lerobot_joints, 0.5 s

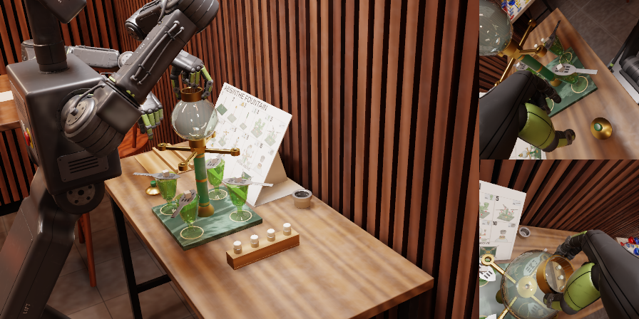R joints 129 -1 -99 106 100 -99 135, 366 39 389, 2 -1 -100, 81 -59 2, 51, tips 12 11 124, 24 77 125, 6 77 126, -10 43 56, -22 42 50. L joints 90 89 -100 125 118 -62 -65, 298 278 214, 0 0 -100, 0 100 0, 30, tips 15 -16 125, 15 -78 126, 7 -44 74, -10 -40 66, -21 -39 60. Torso joints 440. Base. Camera -186 -1270 858, 42 80 -43, 87 -49 -7
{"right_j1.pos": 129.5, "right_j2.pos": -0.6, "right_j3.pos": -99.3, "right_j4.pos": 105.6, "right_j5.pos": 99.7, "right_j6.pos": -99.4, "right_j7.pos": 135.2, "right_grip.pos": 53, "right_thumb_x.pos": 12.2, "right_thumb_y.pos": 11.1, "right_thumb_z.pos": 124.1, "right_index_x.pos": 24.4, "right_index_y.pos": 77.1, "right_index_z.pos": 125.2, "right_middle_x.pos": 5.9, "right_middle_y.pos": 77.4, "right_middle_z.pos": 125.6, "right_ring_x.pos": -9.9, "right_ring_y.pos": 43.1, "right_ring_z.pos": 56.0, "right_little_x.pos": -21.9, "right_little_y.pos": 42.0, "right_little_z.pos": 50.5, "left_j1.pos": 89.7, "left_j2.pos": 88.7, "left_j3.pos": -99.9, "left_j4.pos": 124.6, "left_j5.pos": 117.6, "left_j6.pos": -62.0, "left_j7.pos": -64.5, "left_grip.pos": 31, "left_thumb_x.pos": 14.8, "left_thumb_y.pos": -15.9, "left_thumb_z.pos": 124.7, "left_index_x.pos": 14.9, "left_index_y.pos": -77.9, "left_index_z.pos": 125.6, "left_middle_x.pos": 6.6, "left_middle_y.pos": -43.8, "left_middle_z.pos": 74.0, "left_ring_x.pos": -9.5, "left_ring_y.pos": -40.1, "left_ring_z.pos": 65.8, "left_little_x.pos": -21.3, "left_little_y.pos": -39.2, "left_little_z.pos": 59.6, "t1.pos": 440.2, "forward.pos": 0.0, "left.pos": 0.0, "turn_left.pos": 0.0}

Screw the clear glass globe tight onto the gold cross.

{"right_j1.pos": 131.4, "right_j2.pos": 0.0, "right_j3.pos": -97.3, "right_j4.pos": 103.3, "right_j5.pos": 101.7, "right_j6.pos": -101.8, "right_j7.pos": 133.0, "right_grip.pos": 79, "right_thumb_x.pos": 14.8, "right_thumb_y.pos": 0.5, "right_thumb_z.pos": 124.2, "right_index_x.pos": 23.9, "right_index_y.pos": 91.0, "right_index_z.pos": 125.2, "right_middle_x.pos": 5.9, "right_middle_y.pos": 91.0, "right_middle_z.pos": 125.6, "right_ring_x.pos": -9.9, "right_ring_y.pos": 40.4, "right_ring_z.pos": 61.2, "right_little_x.pos": -21.4, "right_little_y.pos": 40.4, "right_little_z.pos": 55.2, "left_j1.pos": 89.7, "left_j2.pos": 88.7, "left_j3.pos": -99.9, "left_j4.pos": 124.6, "left_j5.pos": 117.5, "left_j6.pos": -62.0, "left_j7.pos": -64.4, "left_grip.pos": 31, "left_thumb_x.pos": 14.9, "left_thumb_y.pos": -15.7, "left_thumb_z.pos": 124.7, "left_index_x.pos": 15.0, "left_index_y.pos": -77.9, "left_index_z.pos": 125.6, "left_middle_x.pos": 6.6, "left_middle_y.pos": -43.8, "left_middle_z.pos": 74.1, "left_ring_x.pos": -9.6, "left_ring_y.pos": -40.1, "left_ring_z.pos": 65.4, "left_little_x.pos": -20.7, "left_little_y.pos": -39.1, "left_little_z.pos": 58.9, "t1.pos": 440.2, "forward.pos": -0.2, "left.pos": -0.1, "turn_left.pos": 0.0}
